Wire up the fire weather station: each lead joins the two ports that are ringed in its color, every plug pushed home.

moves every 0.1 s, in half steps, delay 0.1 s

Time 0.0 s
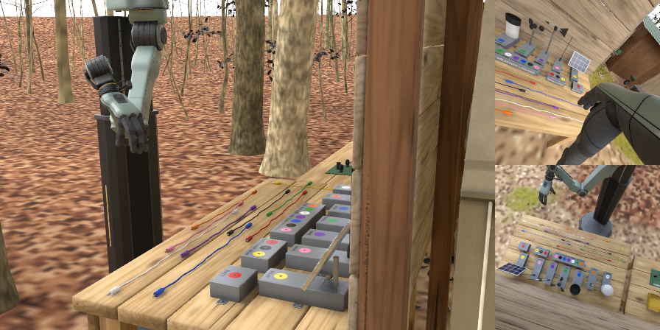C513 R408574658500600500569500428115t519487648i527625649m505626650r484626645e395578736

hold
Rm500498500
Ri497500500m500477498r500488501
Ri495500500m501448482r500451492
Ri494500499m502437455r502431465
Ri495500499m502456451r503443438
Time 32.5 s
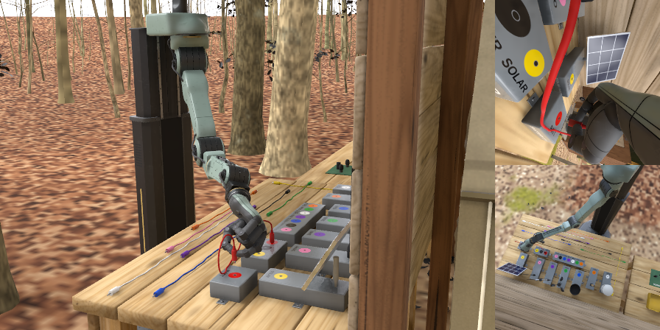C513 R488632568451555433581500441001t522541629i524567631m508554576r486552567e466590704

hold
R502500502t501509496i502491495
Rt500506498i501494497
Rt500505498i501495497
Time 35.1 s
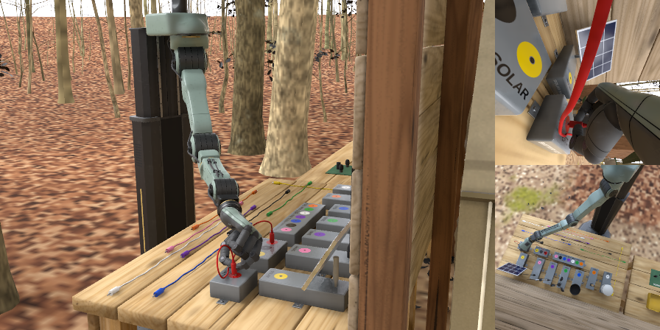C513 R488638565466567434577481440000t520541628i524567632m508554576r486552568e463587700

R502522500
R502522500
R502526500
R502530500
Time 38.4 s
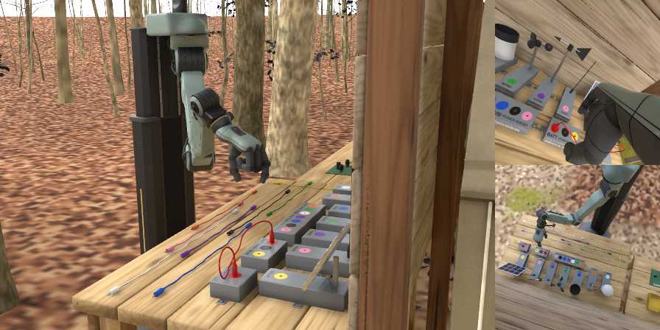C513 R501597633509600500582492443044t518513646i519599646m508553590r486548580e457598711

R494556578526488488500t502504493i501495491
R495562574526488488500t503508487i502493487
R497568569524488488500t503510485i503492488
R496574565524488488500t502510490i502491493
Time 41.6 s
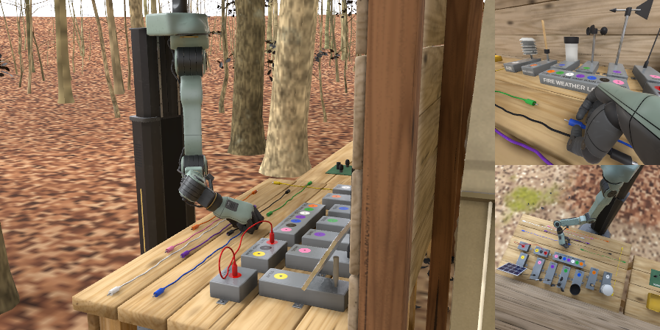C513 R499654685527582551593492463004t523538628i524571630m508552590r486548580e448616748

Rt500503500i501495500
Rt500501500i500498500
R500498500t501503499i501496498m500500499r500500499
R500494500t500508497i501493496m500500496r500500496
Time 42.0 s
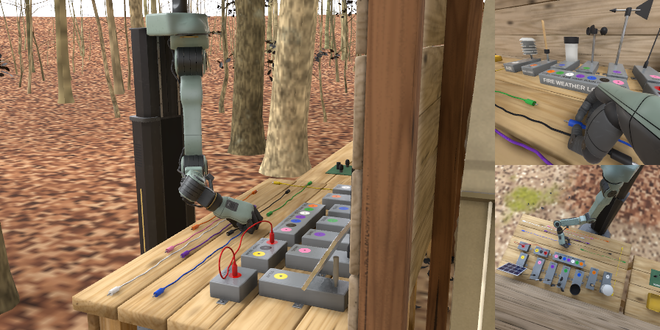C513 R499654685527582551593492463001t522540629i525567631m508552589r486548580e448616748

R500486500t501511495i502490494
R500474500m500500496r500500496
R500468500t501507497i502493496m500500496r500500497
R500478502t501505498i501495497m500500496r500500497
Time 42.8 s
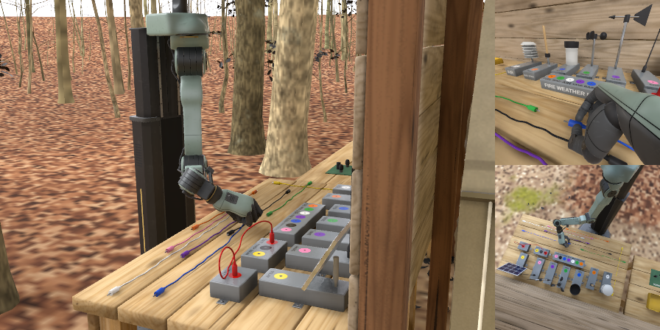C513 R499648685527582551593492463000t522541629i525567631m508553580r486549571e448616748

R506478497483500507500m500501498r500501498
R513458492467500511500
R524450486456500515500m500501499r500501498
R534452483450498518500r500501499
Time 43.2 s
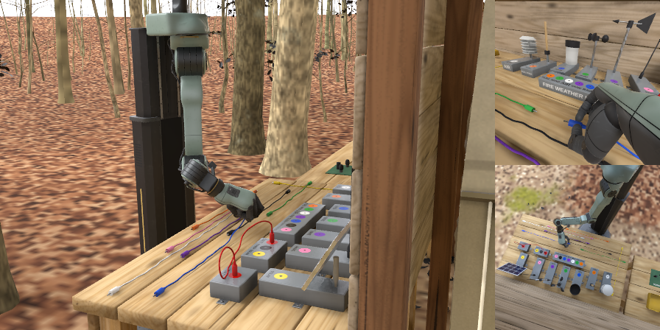C513 R500645684524587543593492464001t522540629i525567631m508553577r486550569e449616750

R542458481446498518500
R548466482446500518500
R552472484448500518500
R555474487448500516500t500506497i501493496
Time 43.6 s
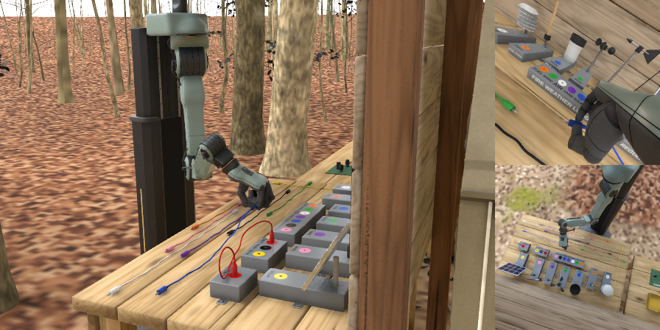C513 R509635677508600502594493468001t522540629i525567631m508554576r486551568e452617756

R559482489446500517500t500507497
R561488490446500517500t501508496i502492495
R562492492446500517500t501509496i502491495
R562498494448500518500t501510495i502490494
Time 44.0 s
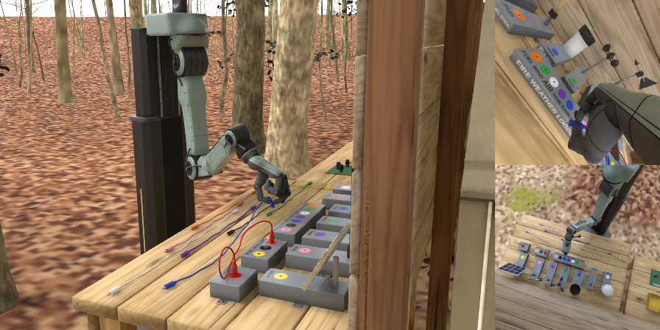C513 R519631673495595468595494470001t522540629i524567631m508554576r486551568e453618762

R562504494448498518500
R560512493448498516500
R549524490452498516500
R537534488460498514500
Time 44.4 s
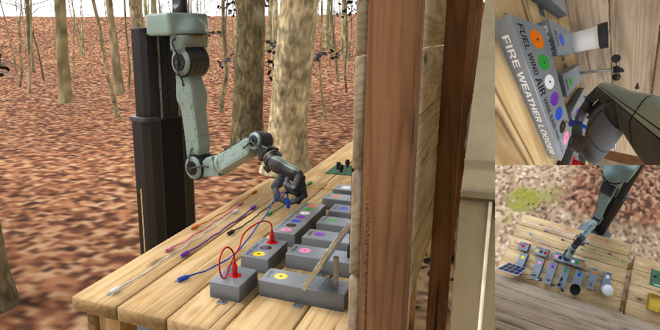C513 R533629669482570431596497472001t522541629i525567631m508554576r486551568e453618766

R521526493475498508500
R508514499
Rt501509496i501491495
Rt501506498i501494497m500500499r500501499
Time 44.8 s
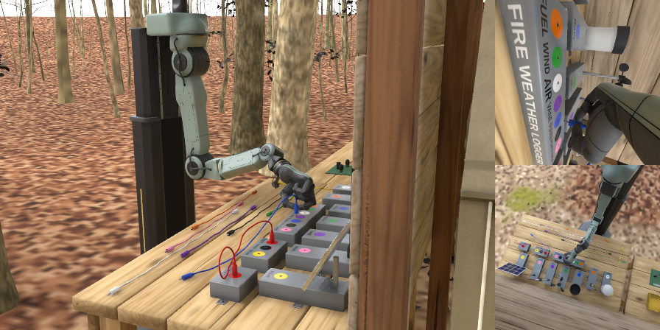C513 R539633667478554418596499473001t522541629i525567631m508554576r486551568e453618767

R500502498500500500500t500505498i501495497
hold
R500504498
R500510498496502503500m500500501r500499501
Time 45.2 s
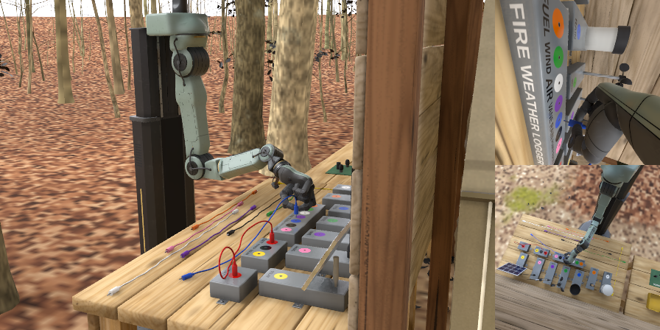C513 R539633667478554418596499473001t522541629i524567631m508554575r486552567e453618768

R499512496
R500512498
R500510500
R500510500
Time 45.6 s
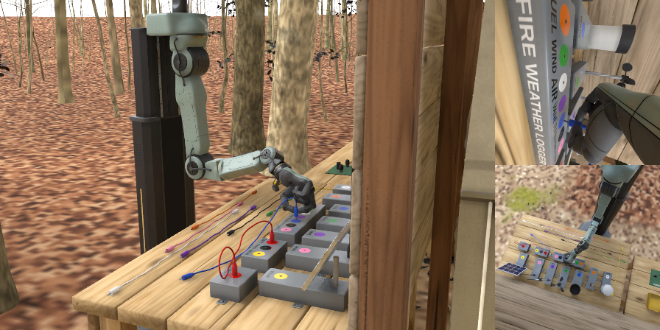C513 R538635666477552418596499472001t522541629i524567631m508554576r486551568e453618768

R500510500
Rt502505498i501494497
Rt502506497i502493496
Rt501506498i501494497
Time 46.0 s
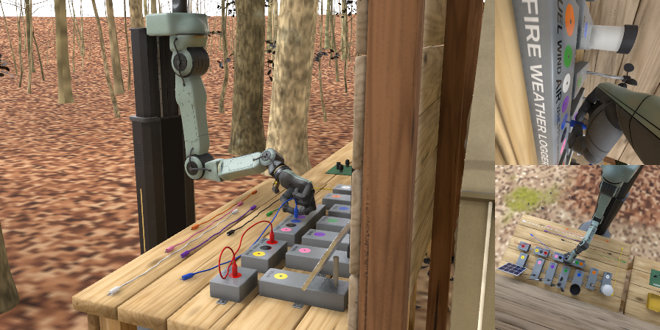C513 R539637666477552418596499472001t522541629i524567631m508554576r486551568e453618768

Rt501505498i501495497
hold
hold
R498500500508500487500
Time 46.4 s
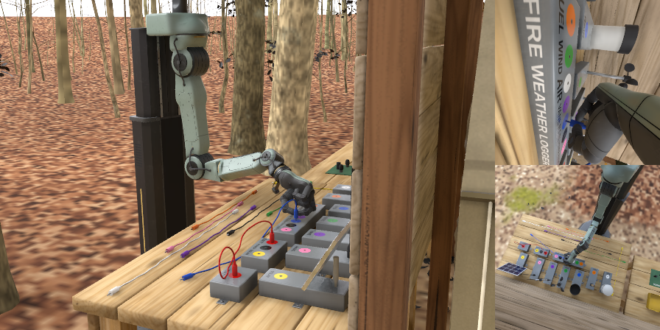C513 R538637666477552418596499472001t522541629i525567631m508554576r486551568e453618768

R498502500516502473500t501508497i501492496m500500501r500500501
R496504499519502469500t502512494i502488493
R498506498518500471500
R500506498511500482500t502515493i503485491m500500499r500500499
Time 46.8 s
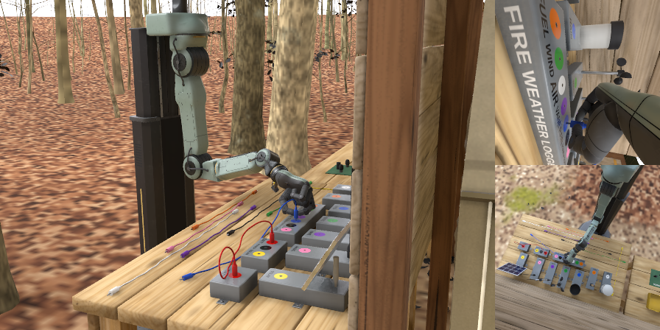C513 R538638667485563423595487471001t522541629i524567631m508554577r486551568e451618769

R502508498t503517491i504483489
R502514500t504520489i504481487
R502518500t505522488i504479485
R502518500t505524486i505477483
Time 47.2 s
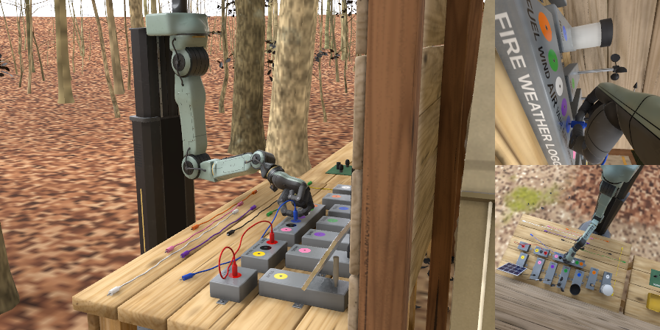C513 R538639667490567427593481470001t521541628i524567632m508554576r486551568e449618769

R502520500t505525485i506476482
R502526500
R502528498t506525486i506475482
hold
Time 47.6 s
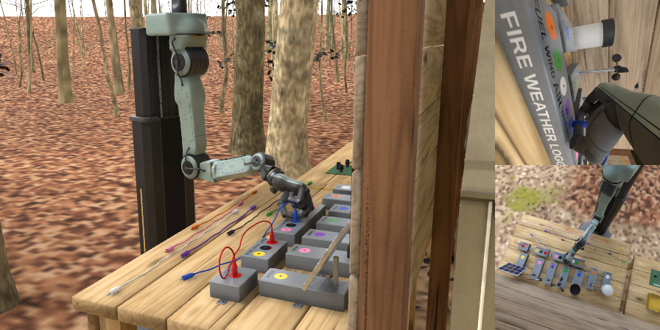C513 R538641667491567426593480470000t520542628i524568632m508554576r486551568e449618770

hold
R502520498
hold
R502518498i506475482
R500512498500500500500t505518491i504482487m500499503r500499502
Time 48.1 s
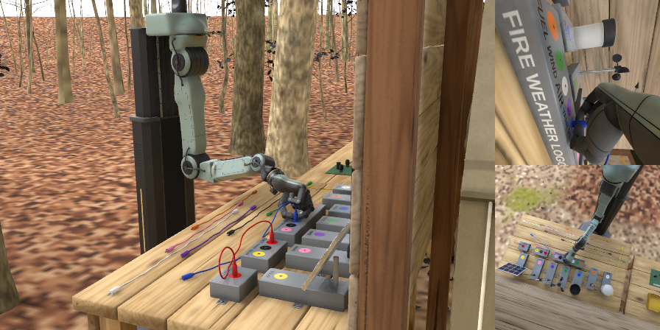C513 R538641667491567426593480470000t519542628i524568632m508554576r486551568e449618770

R500504498t504504498i501498495m500500507r500497507
R500502498t503493502i499509498m500497510r500498508
R500502500t503501501i500502499m500499509r500499507
R502494510504500499500t501498501i499504501m500499505r500500508
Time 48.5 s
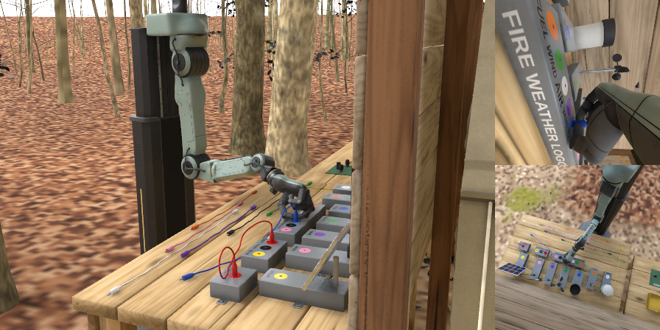C513 R538642666491567427593480470001t522541628i525570629m508552583r486549574e449618770

R505484519512500496500t500496500i499505500m500501503r500500507
R509472533519500495500t500491501i499509500m500501502r500500504
R513462547521500495500t500490501i499510500r500500499
R517454560519500495500t500489501i499510500
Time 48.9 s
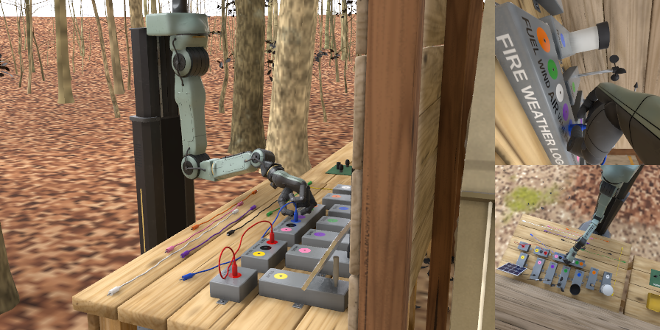C513 R539638671493573432593480469010t522535629i523578630m508552589r486548582e449618770

R517450568516504496500t499489502i498510502
R509452555516518487500t498489507i498510508
R500458536521534477500t497490512i497510513
R490462528524542472500t497493512i499505511
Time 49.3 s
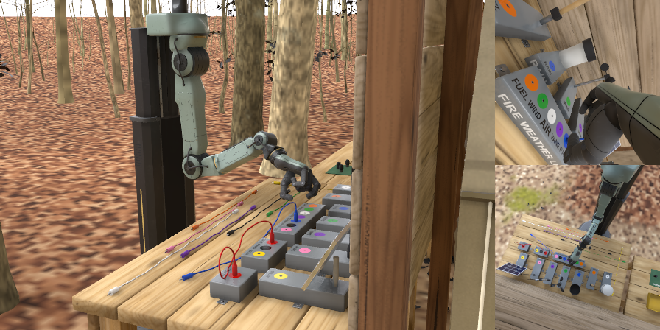C513 R543628685495582443589478461032t521521633i521591634m508552589r486548580e450618770

R484464527524544472500t496496508i499504507
R482466527524544472500t499499503
R480466527524544472500t499499501
R478468528524544472500t502499500
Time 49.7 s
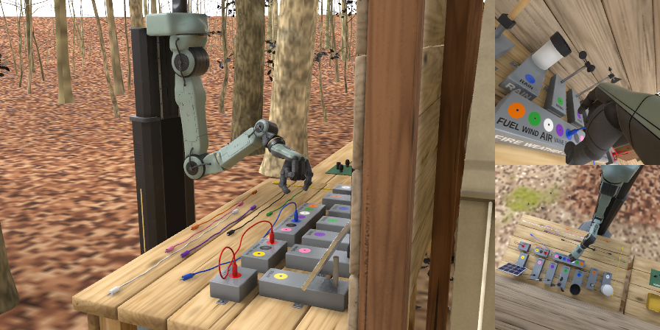C513 R540621692498591459566470430043t517514645i519599646m508552589r486548580e452618769

R474468528526544472500
R472470529526544472500t501499500
R474470528524544474500
R474472528522542474500t499500500
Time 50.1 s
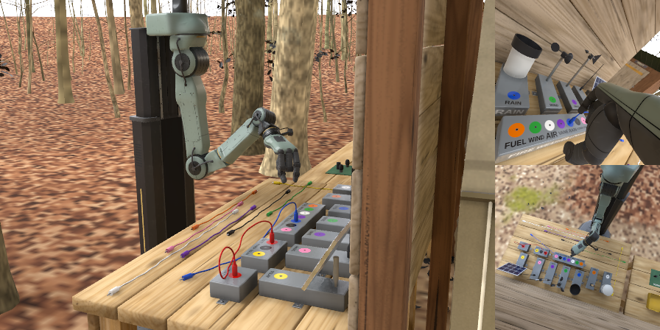C513 R535614699509597476532474409044t519513645i519599646m508552589r486548580e453618769

R476476526521536477500t501500500
R484486515514522488500
hold
hold
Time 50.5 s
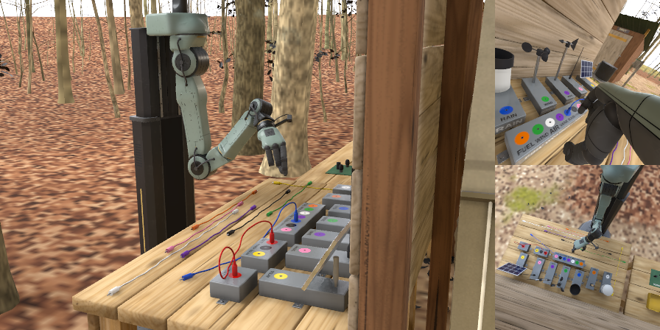C513 R531609705521597486503485401044t519513645i519599646m508552589r486548580e456618768

hold
hold
B500500497
B500500491
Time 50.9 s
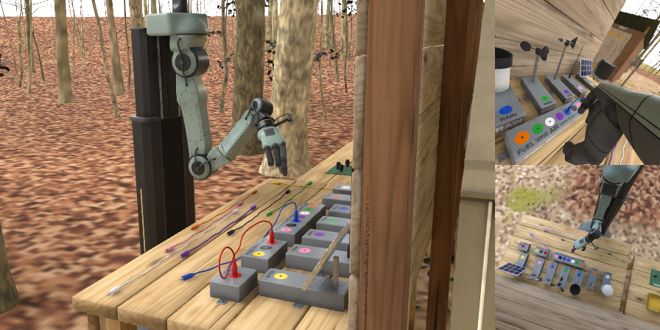C513 R531609704520597486503485401044t520513645i519599646m508552589r486548580e456618768

B500500485
R500500500 B500500479
B500500473
B500500467
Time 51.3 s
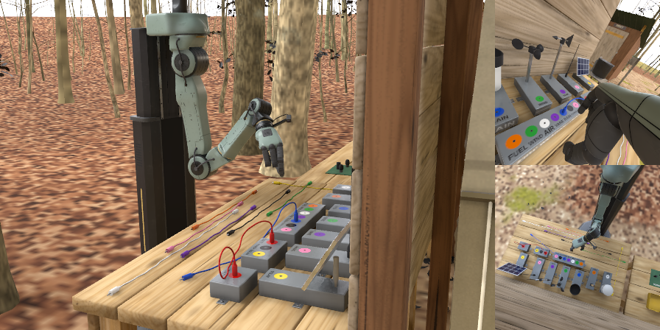C513 R527609701520597485499485401044t520513645i519599646m508552589r486548580e456618767

B500500462
B500500457
R498500498 B500500452
B500500448
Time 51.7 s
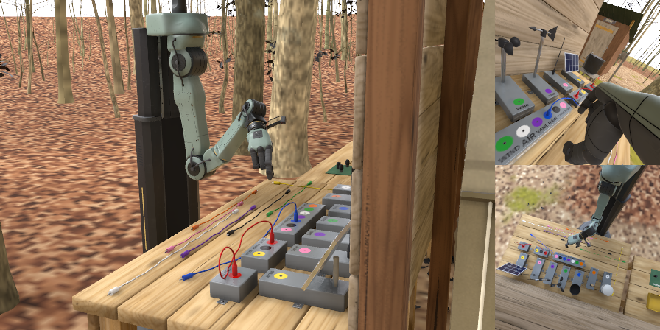C513 R517609690518597483488485402044t520513645i519599646m508552589r486548580e453618764

B500500444
B500500441
B500500438
B500500436
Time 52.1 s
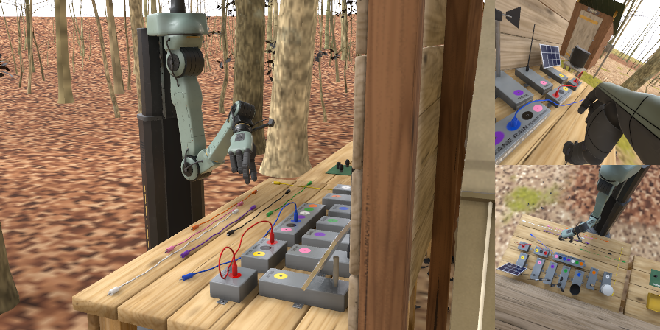C513 R499609677515597480472485405044t520513645i519599646m508552589r486548580e449618761

B500500434
B500500432
B500500431
B500500432
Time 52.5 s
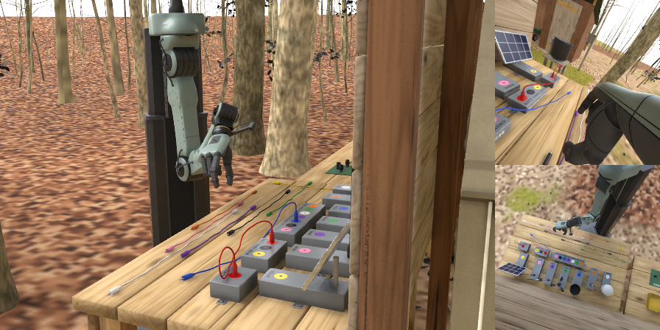C513 R476609666510597478453485413044t520513645i519599646m508552589r486548580e444618758

B500500432
B500500433
B500500434
B500500436
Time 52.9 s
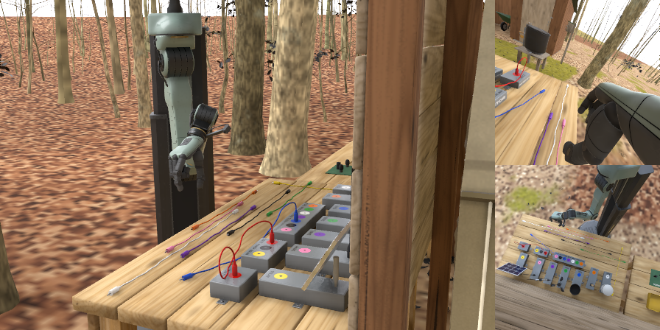C513 R450609660506597476436485425044t520513645i519599646m508552589r486548580e438618757

B500500439
B500500442
B500500445
B500500449
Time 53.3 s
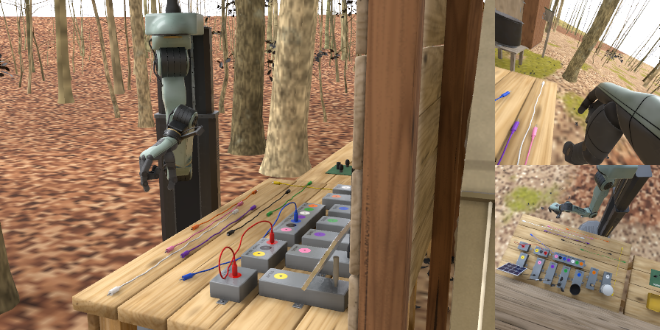C513 R425609659501597476423485438044t520513645i519599646m508552589r486548580e432618756

B500500454
B500500459
B500500464
B500500469
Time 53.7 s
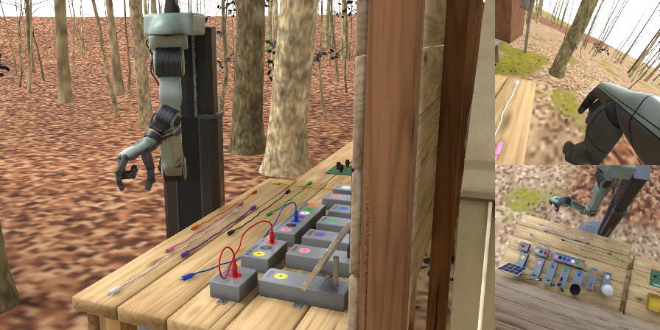C513 R407609661498597476415485450044t520513645i519599646m508552589r486548580e428618757

R502500500 B500500474
B500500480
B500500487
R502500500 B500500493
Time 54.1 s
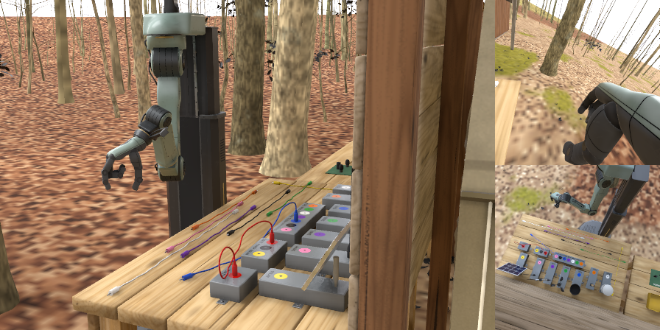C513 R397609664495597476411485457044t520513645i519599646m508552589r486548580e425618757

B503500498
B514500500
B527500500
B537500500
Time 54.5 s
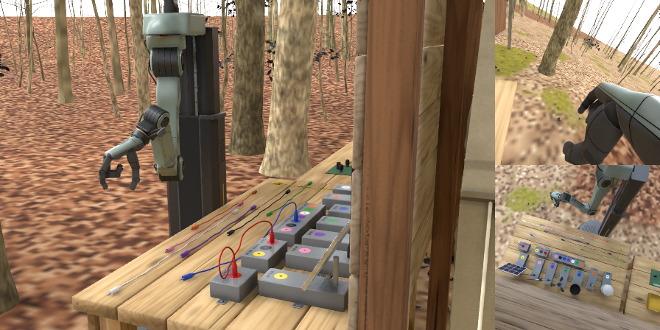C513 R395609663495597476410485459044t520513645i519599646m508552589r486548580e424618755

B540500500
R497500496500500500500 B535500500
B522500500
R503496508 B507500501
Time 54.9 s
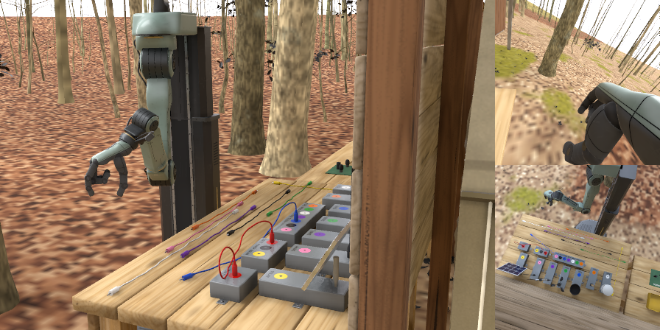C513 R388610646495597476410485459044t520513645i519599646m508552589r486548580e418618740

B500500508
B499500519
B500500530
R501502494 B500500539
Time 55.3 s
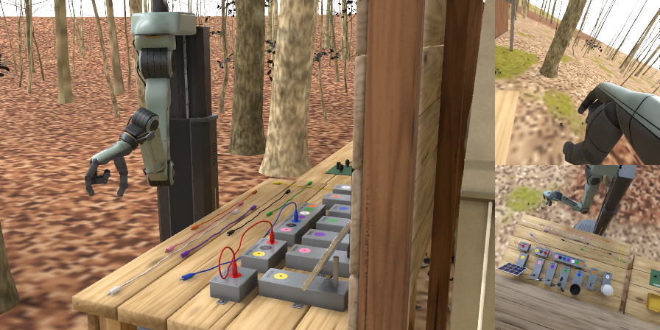C513 R391609645496597475411485456044t520513645i519599646m508552589r486548580e418618738

B500500547
B500500553
B500500558
B500500561
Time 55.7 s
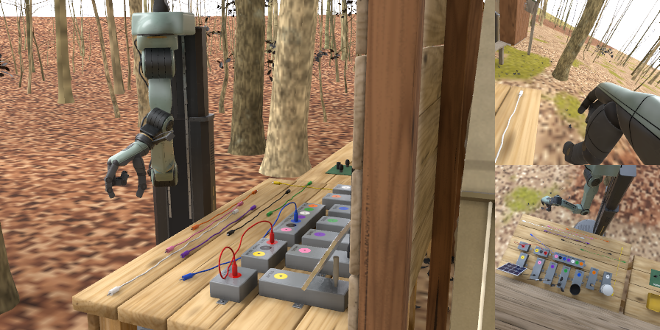C513 R408609641499597475418485444044t520513645i519599646m508552589r486548580e422618737

R500502498 B500500563
B500500562
B500500558
B500500553
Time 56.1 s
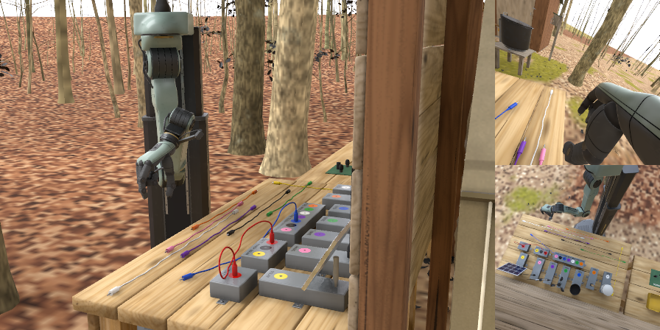C513 R433609640504597476430485430044t520513645i519599646m508552589r486548580e428618737

B500500547
B500500539
B500500530
B500500519
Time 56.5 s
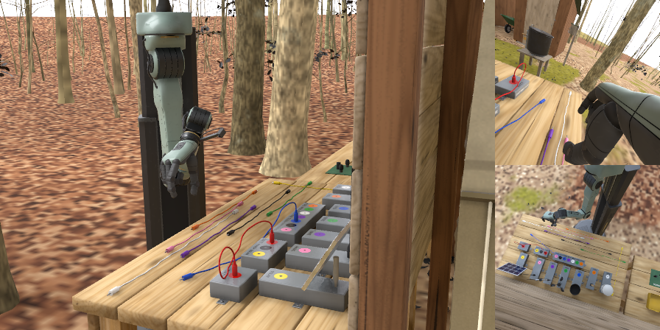C513 R451609642507597476441485420044t520513645i519599646m508552589r486548580e432618738

R498500500 B500500509
hold
hold
B500500500
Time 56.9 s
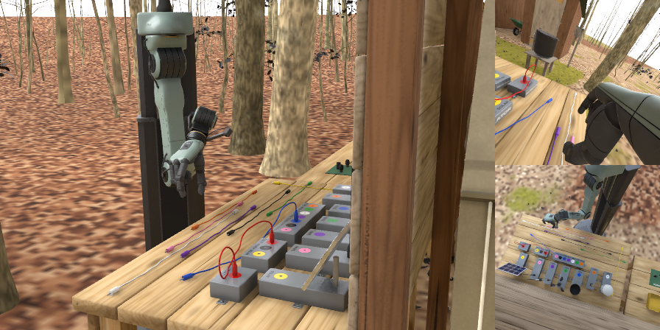C513 R456609644508597477444485418044t520513645i519599646m508552589r486548580e433618739

R500508500e500508500
R500524500e500524500
R500538500e500538500
R500544500e498542502
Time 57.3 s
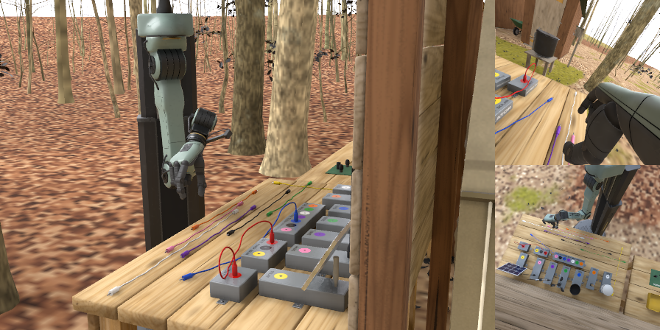C513 R456611644508597477444485418044t520513645i519599646m508552589r486548580e433620739

R500544500e498542502
R500536500e501540496
R500520500e503526495
hold
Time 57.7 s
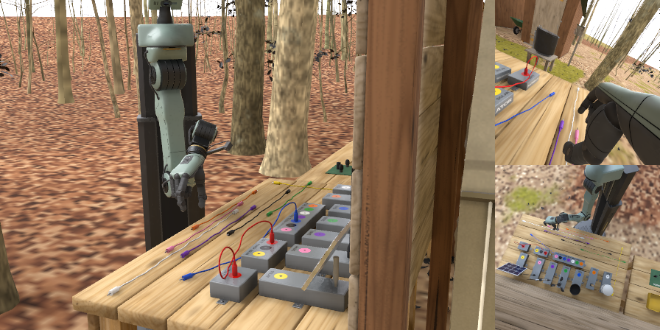C513 R456621644508597477444485418044t520513645i519599646m508552589r486548580e433629739

hold
hold
hold
R502478498491506495500t500502498i500498497
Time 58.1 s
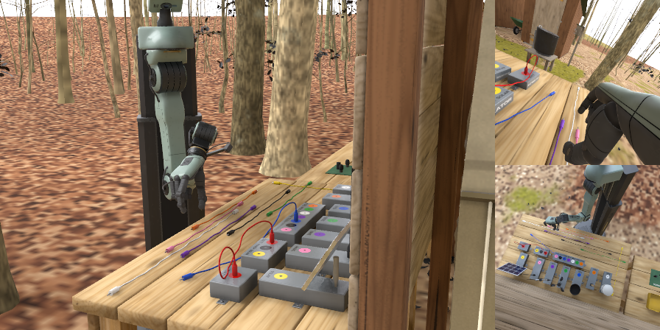C513 R456622644508597477444485418044t520513645i519599646m508552589r486548580e433630739

R506456489484514488500t501506491i501495491
R513446468477522479500t502509484i502492486
R524448446471528472500t502510487i502491488
R529464429475534467500t501510493i502491494
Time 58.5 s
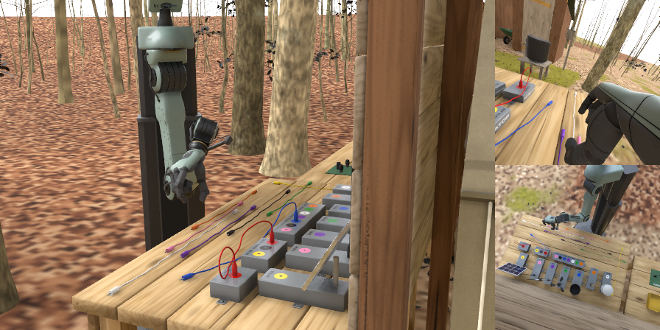C513 R457614640514593465435481426034t521520636i521593637m508552589r486548580e435630736

R532482416483540466500t500505499i500499500
R531500410491544469500t500500499i500499499m500500499r500500498
R529512411496546474500t500494500i501498499m500500501r500500499
R524524417499546482500t501498499i501495499m500500501
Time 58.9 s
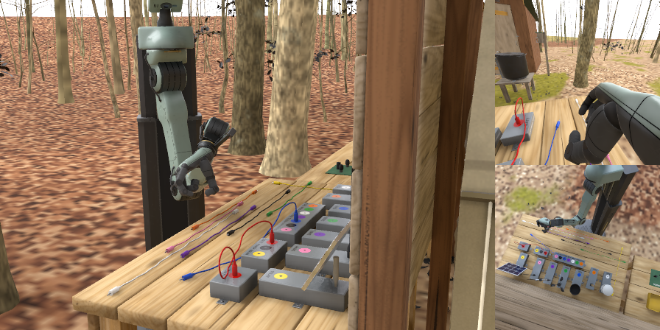C513 R464609621521582447413491451023t522527629i522587631m508552589r486548580e444626722

R519534424504546485500t500503500r500500501
R512542435504544489500t500505500
R506546446503540495500t500505500
R505550453504538499500t500499500m500500499
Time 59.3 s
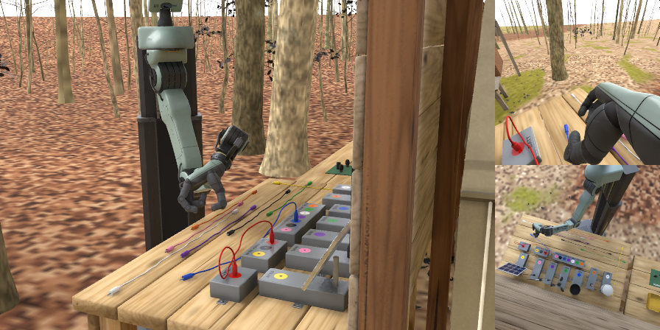C513 R468616604511581442401502484021t522528629i523582630m508552590r486548580e453619706

R500552462504538501500t500501499i500497499m500500498r500500499
R498556472504536501500t500501500i500499500m500500499r501500500
R494558477503534504500t500501500r501500500
R495554483503530506500t500503499i500498499m500500498r500500498
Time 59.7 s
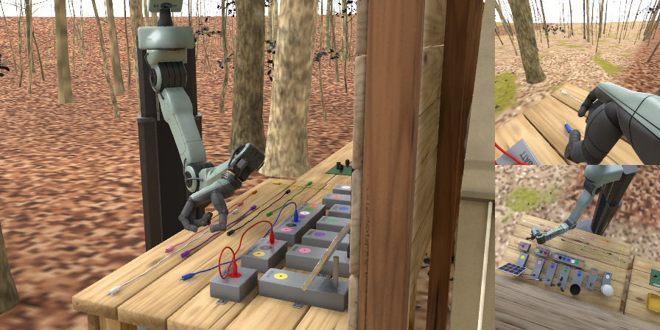C513 R467628595494582444401502514018t522530628i523580630m508552589r487548579e459611696

R496552490503528508500t500501500i500501500m500500501r499500500
R495550495503526508500
R497546494501524506500
R499544496501520506500
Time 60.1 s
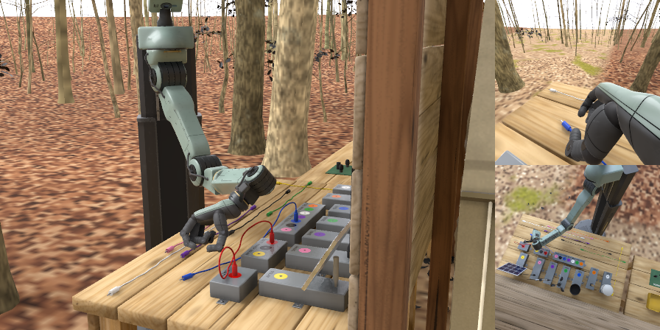C513 R465639592477582448407496536016t522531628i523581630m508552589r486548579e464603688

R500536500503516506500
R500520502
R500504500500502500500
hold
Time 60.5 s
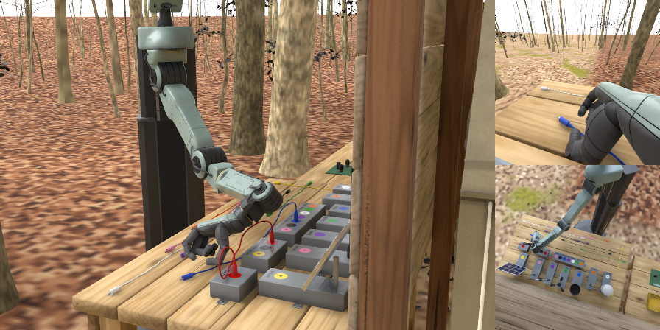C513 R465647592467582452412492547017t522531629i523581630m508552590r486548579e468596681

hold
R489504492
R477510483502498500500
R468514475
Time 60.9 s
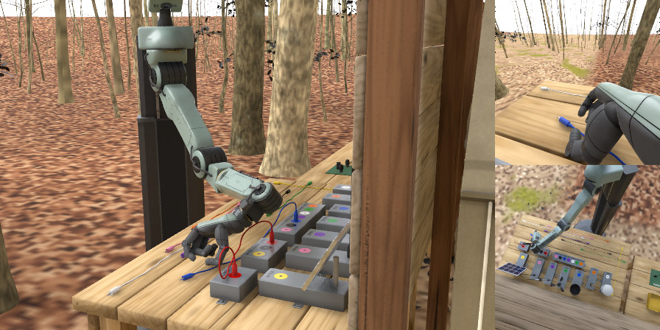C513 R464647592467581452412492547017t522531629i523581630m508552590r486548579e467595681

R463516473500498498500
R473518480
R484520490
R495516495
